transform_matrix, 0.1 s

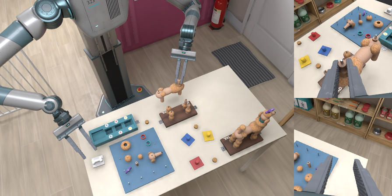R 577 -413 1085, 76 7 -64, 9 -100 -1, 46. L 501 161 1041, 46 -57 -68, -78 -63 0, 17. Base. Camera 1036 -337 2018, -48 26 -84, 58 81 -8
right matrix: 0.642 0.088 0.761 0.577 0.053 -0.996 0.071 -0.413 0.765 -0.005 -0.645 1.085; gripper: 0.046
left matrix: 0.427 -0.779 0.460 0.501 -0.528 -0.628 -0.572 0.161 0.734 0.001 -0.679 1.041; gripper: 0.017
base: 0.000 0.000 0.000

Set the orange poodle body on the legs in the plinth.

right matrix: 0.642 0.089 0.761 0.577 0.053 -0.996 0.071 -0.413 0.764 -0.005 -0.645 1.085
left matrix: 0.426 -0.779 0.461 0.546 -0.526 -0.628 -0.574 0.169 0.736 0.002 -0.677 1.039; gripper: 0.000
